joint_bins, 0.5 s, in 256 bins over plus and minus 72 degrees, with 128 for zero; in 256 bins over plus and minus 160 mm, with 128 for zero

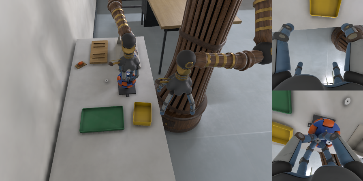R joints 34 60 -105 88 59 -76 -135, 643 -88 125, 0 -1 -100, -96 -29 0, 17, tips 0 -19 178, 19 -1 178, 0 18 178, -18 0 177. L joints 57 46 -86 99 46 -99 127, 642 265 197, 0 0 -100, 0 -100 0, 195, tips 0 110 179, 110 0 179, 0 -110 179, -110 0 179. Torso joints 581. Base. Camera 1257 544 991, -49 -45 -75, -69 72 2

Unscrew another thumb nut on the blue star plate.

128 129 127 128 129 130 117 29 128 123 130 134 128 131 127 135 130 122 127 130 128 128 128 128 128 128 128 255 128 128 128 128 128 128 128 128 128 128 128 128 128 128 128 128
